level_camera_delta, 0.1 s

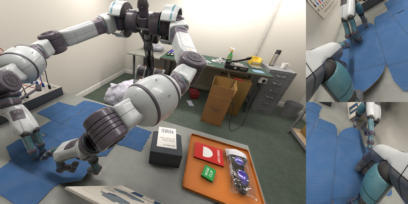R -418 469 383, 0 100 -2, 71 -1 -70, 82, tips 20 4 152, 30 105 155, 6 108 154. L -210 460 282, -1 100 -1, 100 1 -4, 78, tips 21 -17 135, 37 -177 120, 9 -54 93. Base. Camera 491, 5 51 86, 100 -9 0

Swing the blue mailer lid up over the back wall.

R502510501500500500496t501505501i501501500m500500500 L484486505500500500485t503491499i500500500m500500500 B500500500
